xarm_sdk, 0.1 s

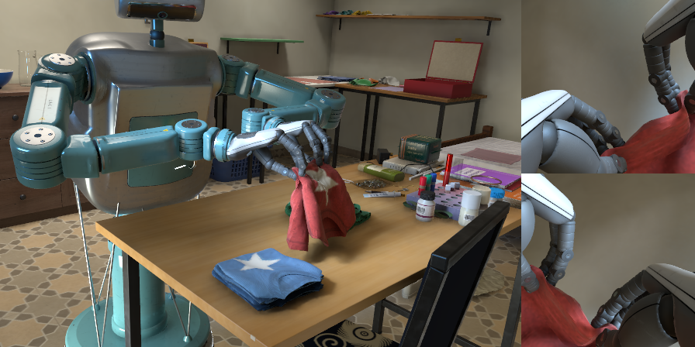R 622 27 176, 61 45 -65, 58 30 75, 0, tips 9 41 123, 23 51 124, 3 57 126. L 596 119 176, 76 0 -65, -64 -10 -76, 2, tips 16 -39 124, 26 -54 124, 5 -57 125. Base. Camera 1267 -648 440, -71 64 -28, 66 75 4
right.set_servo_cartesian([622.1, 26.5, 176.1, 130.8, -4.7, 122.7])
right.set_gripper_position(0)
right.move_thumb(9.4, 41.3, 123.0)
right.move_index(22.6, 50.6, 124.5)
right.move_middle(3.0, 57.4, 125.6)
left.set_servo_cartesian([595.6, 119.4, 176.4, -130.4, -4.7, -86.2])
left.set_gripper_position(22)
left.move_thumb(16.2, -38.5, 123.5)
left.move_index(26.0, -54.4, 124.4)
left.move_middle(5.1, -57.5, 125.0)
base.move(0.0, 0.0, 0.0)

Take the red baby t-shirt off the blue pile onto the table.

right.set_servo_cartesian([622.0, 26.5, 169.0, 131.1, -5.1, 122.7])
right.set_gripper_position(5)
right.move_thumb(18.8, 68.8, 110.1)
right.move_index(19.2, 34.4, 116.3)
right.move_middle(4.6, 46.0, 120.1)
left.set_servo_cartesian([595.8, 120.4, 169.3, -130.9, -4.5, -86.2])
left.set_gripper_position(0)
left.move_thumb(18.9, -66.7, 110.3)
left.move_index(20.0, -38.0, 116.6)
left.move_middle(5.0, -47.4, 120.0)
base.move(0.0, 0.2, 0.0)
